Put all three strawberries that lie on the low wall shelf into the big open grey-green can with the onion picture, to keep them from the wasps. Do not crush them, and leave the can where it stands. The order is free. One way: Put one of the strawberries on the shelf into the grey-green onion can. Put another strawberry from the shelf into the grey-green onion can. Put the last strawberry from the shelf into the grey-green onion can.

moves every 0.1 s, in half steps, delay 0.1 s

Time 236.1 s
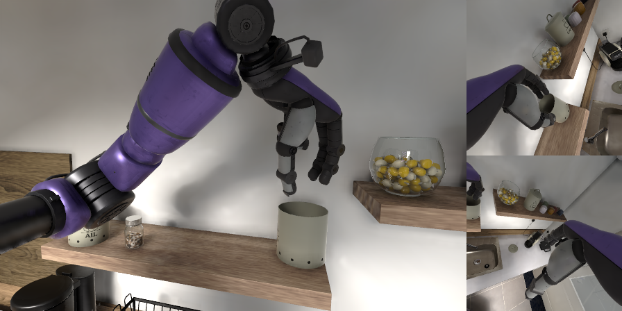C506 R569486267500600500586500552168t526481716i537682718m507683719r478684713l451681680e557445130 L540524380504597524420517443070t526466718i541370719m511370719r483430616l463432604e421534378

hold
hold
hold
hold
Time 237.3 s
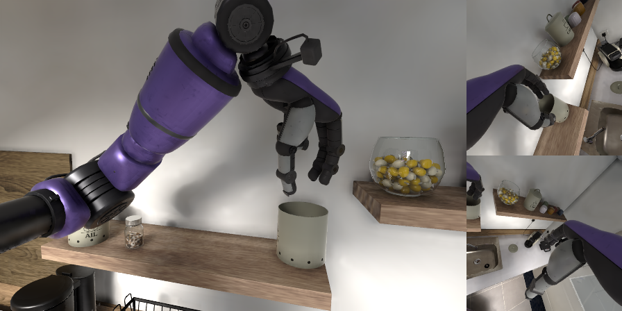C506 R569487267500600500586500552168t526481716i537682718m507683719r478684713l451681680e557445130 L540525380503597523419517443070t526466718i541370719m511370719r483430616l463432604e421534378

done
